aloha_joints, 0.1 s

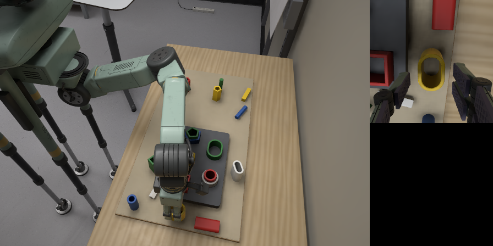R joints -6 113 86 84 68 96 -82, 650 -347 93, 0 0 -100, 3 -100 0, 55. Torso joints 587. Base. Camera 724 -618 820, -10 61 -79, 98 17 0
[-0.104, 1.967, 1.495, 1.472, 1.181, 1.679, -1.434, 0.46, 0.587, 0.000, 0.000, 0.000]

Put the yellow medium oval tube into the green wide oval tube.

[-0.107, 1.959, 1.502, 1.483, 1.188, 1.667, -1.436, 0.46, 0.587, 0.000, 0.000, 0.000]
